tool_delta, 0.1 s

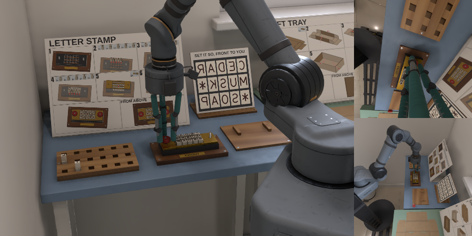R -42 597 1162, -1 100 1, -96 -1 28, 28. Base. Camera 658, -1 43 91, 100 2 0

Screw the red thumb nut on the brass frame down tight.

R499500499500500560494 B500500500
